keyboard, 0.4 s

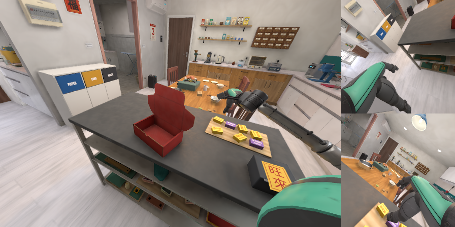R 308 261 549, 5 84 54, 18 -54 82, 79, tips 15 -1 124, 24 93 126, 6 93 125, -10 40 66, -22 39 60. L -466 255 120, 0 100 0, 42 0 -91, 96, tips 15 12 123, 23 -106 124, 6 -106 125, -10 -40 66, -22 -39 60. Base. Head -25 25. Camera 463, 3 53 85, 100 -6 0

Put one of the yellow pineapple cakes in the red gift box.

R> d28 f33 s19 k7 e14 j5 x19 thumb 0 7 0 index -1 -3 1 middle 0 -4 0 ring 0 0 -2 little 0 1 -1
